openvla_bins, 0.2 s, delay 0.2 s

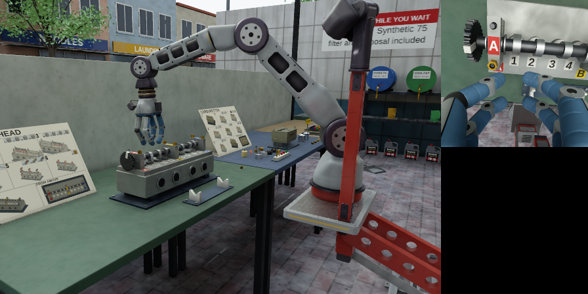R -246 -23 1165, 5 98 17, 43 -18 88, 21, tips 18 -19 147, 18 18 146, -18 18 147, -18 -18 147. Base. Camera 441, 2 -98 -20

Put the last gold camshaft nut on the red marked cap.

156 126 162 128 118 127 42 128 128 128 128 128 128 128 128 128 128 128 128 128 128 128
